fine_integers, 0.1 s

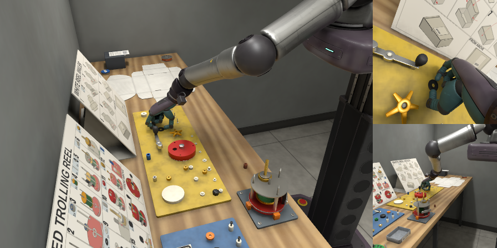R 606 -181 4, 1 0 -100, 99 -14 1, 12, tips 17 27 107, 18 64 108, 7 43 66, -10 40 59, -21 39 53. Base. Camera 629 773 614, -11 -84 -53, -99 15 -3
60557,-18125,421,23699,20487,166,1177,1728,2709,10703,1788,6440,10817,661,4333,6648,-955,4017,5855,-2117,3946,5339,0,0,0

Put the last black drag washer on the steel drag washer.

60661,-18085,1042,23693,20492,176,0,1754,3130,10485,1866,5884,10596,661,4333,6348,-961,4099,5721,-2117,4046,5139,5,-13,1
